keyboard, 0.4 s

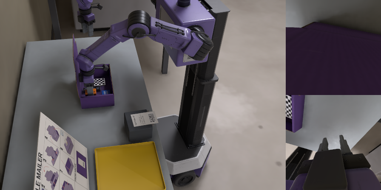R -288 965 1540, 0 100 0, -72 0 70, 40. L -242 1094 1189, 1 100 0, -16 0 99, 39. Base. Camera 1147, 2 68 73, 100 -2 0

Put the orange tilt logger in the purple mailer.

L> f19 w1 x6
